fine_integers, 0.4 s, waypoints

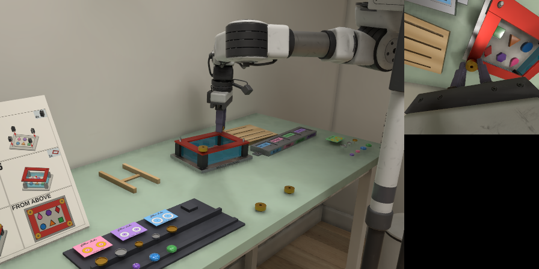R 670 80 75, 1 0 -100, -45 89 0, 26. Base. Camera -188 1127 499, 63 -71 -32, -74 -67 3
67011,7957,7488,-7210,30509,-9,2609,0,0,0

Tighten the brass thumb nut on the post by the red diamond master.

67141,7936,7384,7823,30382,104,1609,6,-3,-1
